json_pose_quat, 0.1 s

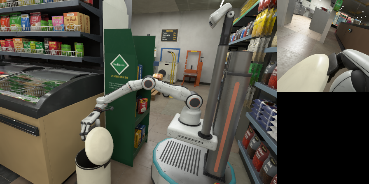R 644 449 486, -24 27 -93, 5 96 27, 64, tips 21 24 176, 34 108 178, 9 109 178, -14 57 94, -30 56 85. Camera -14 1073 1093, 43 -86 -28, -89 -46 5
{"arm": {"position": [0.644, 0.449, 0.486], "rotation": [0.123, -0.009, -0.983, -0.137], "gripper": 0.064, "thumb": [0.021, 0.024, 0.176], "index": [0.034, 0.108, 0.178], "middle": [0.009, 0.109, 0.178], "ring": [-0.014, 0.057, 0.094], "little": [-0.030, 0.056, 0.085]}}

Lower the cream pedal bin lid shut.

{"arm": {"position": [0.644, 0.453, 0.530], "rotation": [0.148, -0.045, -0.979, -0.130], "thumb": [0.022, 0.024, 0.176], "index": [0.034, 0.109, 0.178], "middle": [0.009, 0.110, 0.177]}}
